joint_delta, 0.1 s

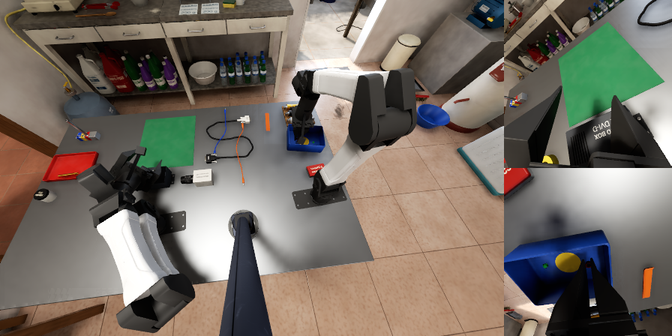R joints 4 1 119 56 90 17, 301 -272 904, 7 0 -100, 24 97 2, 9. L joints -29 -79 170 34 62 116, 279 291 960, 86 -5 -50, -40 -67 -62, 75. Camera -97 -11 1476, 46 -8 -89, -18 -98 0

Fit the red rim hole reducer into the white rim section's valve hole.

R496489430565501494491
